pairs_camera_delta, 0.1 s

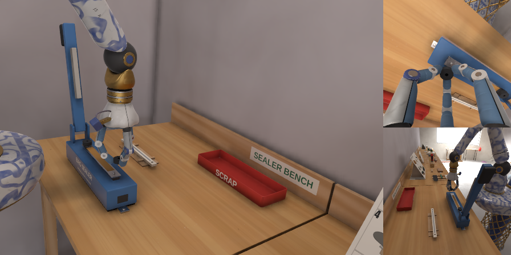R -182 76 851, -8 94 33, -61 -31 73, 22, tips 0 -20 146, 17 9 147, -16 9 146. Base. Camera 490, 9 -94 -33

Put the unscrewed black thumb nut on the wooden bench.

position x=+48 y=+2 z=-1 rotation rx=-0.9 ry=+10.2 rz=+4.1 grip=-15 thumb thumb_x=+0 thumb_y=+9 thumb_z=-4 index index_x=-11 index_y=-8 index_z=-5 middle middle_x=+8 middle_y=-6 middle_z=-4 | base forward=+0 left=+0 turn_left=+0.0
